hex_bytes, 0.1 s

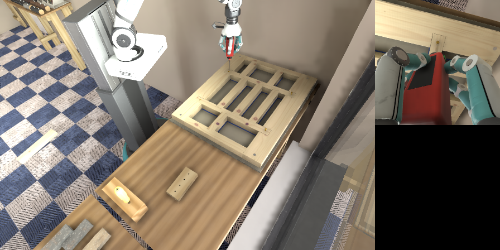R 166 698 1105, -1 100 -3, 98 2 17, 40, tips 0 -30 147, 20 0 143, 4 24 145, -25 16 146, -28 -17 147. Base. Camera 900, -9 77 63, 99 11 0

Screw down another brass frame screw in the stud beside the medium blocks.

8057FD8027F87FF79AD6B8008008008017ED80E80E7F380681581580E7FB814801800800800
